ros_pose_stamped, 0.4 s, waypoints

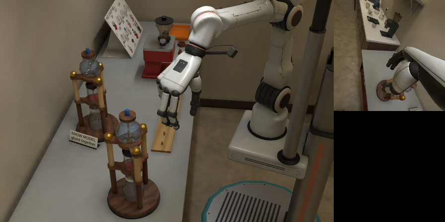R 259 513 479, -7 2 -100, 39 92 -1, 66, tips 21 23 177, 34 110 178, 9 110 178, -14 57 93, -31 56 84. Base. Camera -103 1466 1244, 32 -74 -59, -92 -40 -1
pose: {position: {x: 0.2594, y: 0.5131, z: 0.4785}, orientation: {x: -0.200, y: -0.979, z: -0.004, w: 0.035}}
gripper: {position: 0.0657}
thumb: {thumb_x: 0.0210, thumb_y: 0.0227, thumb_z: 0.1767}
index: {index_x: 0.0337, index_y: 0.1098, index_z: 0.1779}
middle: {middle_x: 0.0094, middle_y: 0.1096, middle_z: 0.1782}
ring: {ring_x: -0.0138, ring_y: 0.0568, ring_z: 0.0932}
little: {little_x: -0.0306, little_y: 0.0557, little_z: 0.0842}
base: {forward: 0.0000, left: 0.0000, turn_left: 0.000}

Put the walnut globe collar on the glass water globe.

finished: true
